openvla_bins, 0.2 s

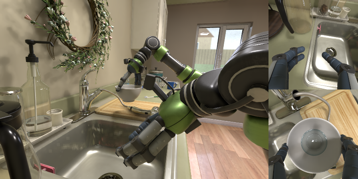R -29 -11 709, -31 87 38, 61 -12 78, 126, tips 0 -75 144, 12 76 145, -12 76 145. L -6 111 277, -72 64 27, 21 -17 96, 46, tips 0 32 146, 12 -31 147, -12 -31 147. Camera 468, 4 -98 -18

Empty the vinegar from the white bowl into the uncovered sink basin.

124 138 93 130 108 124 242 128 128 128 128 128 128 128 128 128 128 128 128 128 128 128 93 128 128 128 128 128 128 128 128 128
